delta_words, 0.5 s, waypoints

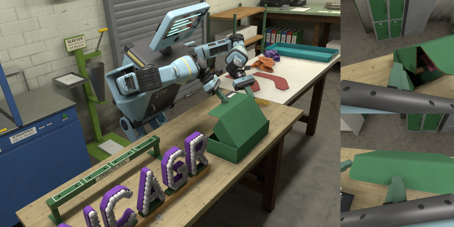R 220 612 1243, 59 77 -23, -38 1 -93, 0. L 387 663 1359, 33 56 -76, -94 13 -31, 0. Base. Camera 829, -4 47 88, 100 7 0

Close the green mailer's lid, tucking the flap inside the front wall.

R left 8 down 18 away 8 tipright 1 open 1 L right 31 up 3 near 24 tipaway 8 cw 20 tipright 2 open 1 B500500500
